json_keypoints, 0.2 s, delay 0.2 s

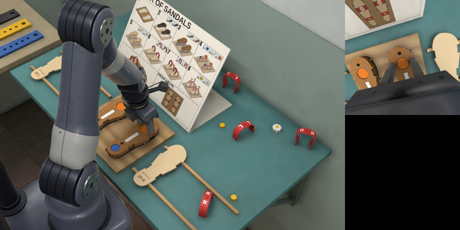R 391 140 47, 17 0 -99, 1 -100 1, 41. Base. Camera -180 -645 1176, 44 50 -75, 76 -65 0
{"arm": {"points": [371.2, 140.0, 165.7, 391.0, 170.3, 47.2, 391.8, 108.9, 47.6]}, "base": [0.0, 0.0, 0.000]}

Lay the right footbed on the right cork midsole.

{"arm": {"points": [370.9, 139.8, 175.6, 390.8, 170.2, 57.2, 391.5, 108.9, 57.5]}, "base": [-0.1, -0.1, 0.000]}
